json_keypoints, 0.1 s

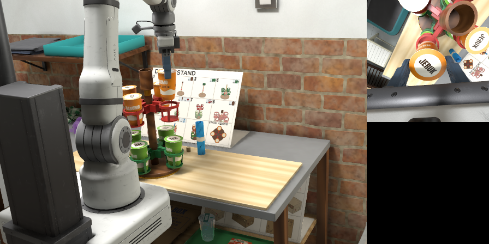R 496 111 363, 0 4 -100, 78 63 2, 64. Camera -749 -794 714, 78 54 -32, 54 -84 -8
{"arm": {"points": [496.6, 107.0, 482.5, 463.7, 85.0, 361.8, 528.6, 137.6, 363.4]}}

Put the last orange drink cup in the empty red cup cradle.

{"arm": {"points": [496.4, 106.7, 473.1, 464.7, 85.5, 352.4, 527.3, 136.2, 353.9]}}
